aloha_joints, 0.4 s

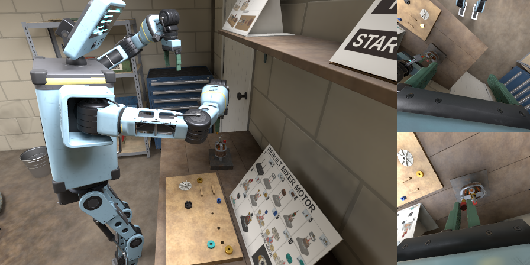R joints 86 33 -70 79 77 -101 78, 538 -220 1039, -1 0 -100, 56 83 0, 14. L joints 121 7 -73 71 -74 115 -109, 432 11 1317, 0 0 -100, 0 100 0, 110. Torso joints 513. Base. Camera -54 -992 1547, 46 74 -48, 84 -54 -2
[2.107, 0.114, -1.270, 1.232, -1.293, 2.008, -1.903, 1.00, 1.493, 0.571, -1.220, 1.386, 1.341, -1.757, 1.358, 0.13, 0.513, 0.000, 0.000, 0.000]

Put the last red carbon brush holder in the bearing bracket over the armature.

[2.107, 0.115, -1.269, 1.233, -1.293, 2.007, -1.902, 1.00, 1.443, 0.489, -1.247, 1.284, 1.277, -1.676, 1.314, 0.00, 0.513, 0.000, 0.000, 0.000]
